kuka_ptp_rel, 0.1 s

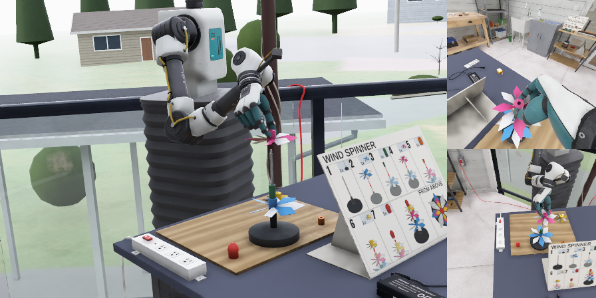R joints 19 24 111 -13 -101 92, 485 -439 299, 50 1 -86, 1 -100 0, 9, tips 15 29 124, 16 61 126, 7 45 63, -10 43 56, -22 42 51. Torso joints 448. Base. Camera 1102 -1669 595, -51 83 -24, 86 51 -6

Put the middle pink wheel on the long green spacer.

PTP_REL {A1 -0.28, A2 0.13, A3 0.04, A4 0.12, A5 0.18, A6 0.21}
GRIP(0.0)
